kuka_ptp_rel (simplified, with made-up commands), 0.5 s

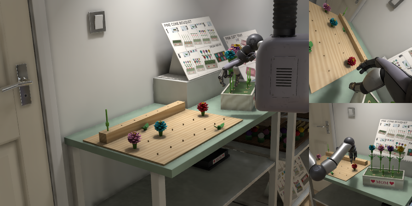R joints 123 139 78 122 -93 -76 -17, 264 -455 909, 1 3 -100, 100 2 1, 37, tips 12 15 105, 20 64 106, 5 64 105, -8 34 55. Torso joints 721. Base. Camera 40 1216 1311, 31 -91 -27, -95 -31 -5

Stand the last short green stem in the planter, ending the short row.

PTP_REL {A1 0.81, A2 -17.72, A3 -2.48, A4 6.95, A5 -6.52, A6 0.39, A7 27.91}
GRIP(41.7)
